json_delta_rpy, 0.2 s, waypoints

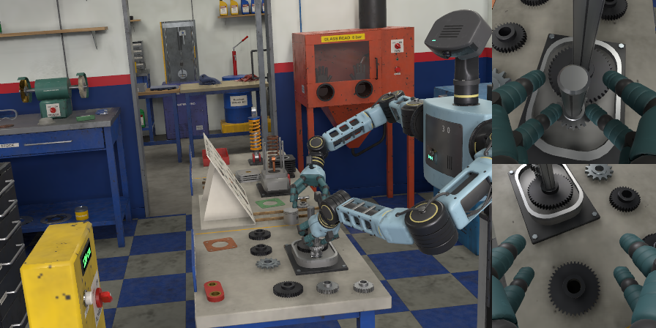R 385 -380 911, 37 68 -64, 88 -48 0, 87, tips 19 -53 132, 19 51 132, -19 50 132, -19 -50 132. L 434 -146 881, 6 -77 -64, -100 -8 0, 52, tips 19 34 131, 19 -34 131, -19 -20 129, -19 20 129. Base. Camera 890 1454 1517, -16 -96 -24, -98 18 -7

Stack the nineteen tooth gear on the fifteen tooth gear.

{"right": {"position": {"x": 0.1, "y": -1.1, "z": -37.1}, "rotation": {"roll": -0.4, "pitch": 0.1, "yaw": 0.0}, "grip": 0.83, "thumb": {"thumb_x": 0.0, "thumb_y": -1.3, "thumb_z": -1.3}, "index": {"index_x": 0.0, "index_y": 4.1, "index_z": -1.3}, "middle": {"middle_x": 0.0, "middle_y": 4.4, "middle_z": -1.3}, "ring": {"ring_x": 0.0, "ring_y": -4.3, "ring_z": -1.3}}, "left": {"position": {"x": 0.2, "y": 0.0, "z": 4.2}, "grip": 0.77, "thumb": {"thumb_x": 0.0, "thumb_y": 21.0, "thumb_z": 0.0}, "index": {"index_x": 0.0, "index_y": -21.0, "index_z": 0.0}, "middle": {"middle_x": 0.0, "middle_y": -36.0, "middle_z": 0.0}, "ring": {"ring_x": 0.0, "ring_y": 36.0, "ring_z": 0.0}}, "base": {"forward": -0.1, "left": -0.2, "turn_left": 0.0}}
